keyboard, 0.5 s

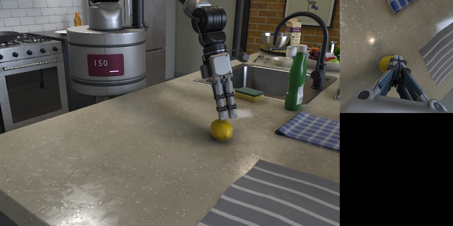R 162 313 833, 22 93 -29, 7 -31 -95, 0. Camera 1310, 0 35 93, 100 -1 0

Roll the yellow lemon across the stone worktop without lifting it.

> a86 f9 s10 i1 e7 l2
